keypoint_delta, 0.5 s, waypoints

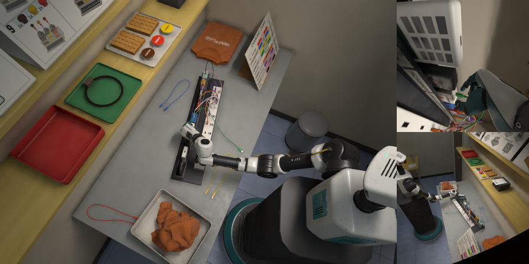R -18 1235 653, 17 60 78, -96 -8 27, 14, tips 15 26 125, 15 67 125, 6 43 72, -10 40 64, -22 39 56. Base. Camera 1352, 2 89 45, 100 -2 0

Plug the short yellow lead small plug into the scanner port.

R500498501496500500504500498t500500500i500499500m500501502r500500503l501500503 B500500500
